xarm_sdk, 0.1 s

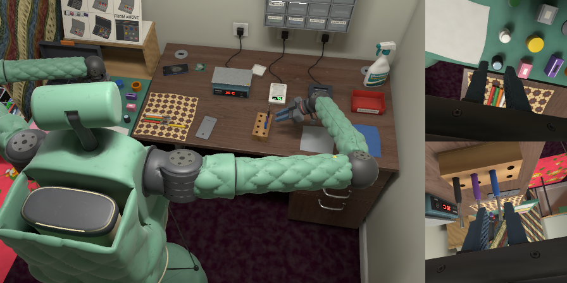R 667 -507 295, -1 79 -62, -100 -1 0, 23. L 624 288 334, 0 0 -100, 100 0 0, 23. Base. Camera -483 -491 1673, 57 15 -81, 19 -98 -5
right.set_servo_cartesian([667.4, -507.2, 295.2, 180.0, 51.9, -89.6])
right.set_gripper_position(175)
left.set_servo_cartesian([624.2, 287.9, 334.1, -179.8, 0.0, 90.2])
left.set_gripper_position(175)
base.move(0.0, 0.0, 0.0)

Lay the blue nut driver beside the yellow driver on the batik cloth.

right.set_servo_cartesian([667.3, -501.8, 276.2, 180.4, 53.0, -89.3])
left.set_servo_cartesian([623.9, 287.9, 334.3, -179.9, 0.0, 90.2])
